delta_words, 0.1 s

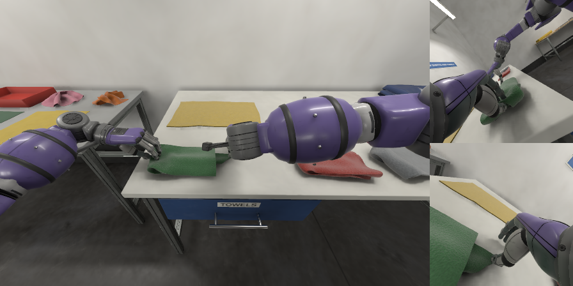R 59 345 383, 2 96 27, 9 -27 96, 40, tips 18 19 125, 21 75 125, 4 74 125, -12 75 122. L -200 336 328, 55 84 0, -84 55 0, 4, tips 14 -40 123, 22 -58 125, 4 -59 126, -13 -54 122. Base. Head 0 40. Camera 1170, 0 64 76, 100 0 0

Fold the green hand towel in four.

R right 11 down 3 away 3 tipaway 0 open 2t493497499i500500500m500500500r500500500 L left 1 away 1 tipaway 0 close 4t504482492i499513495m500507497r500500499 B500500500
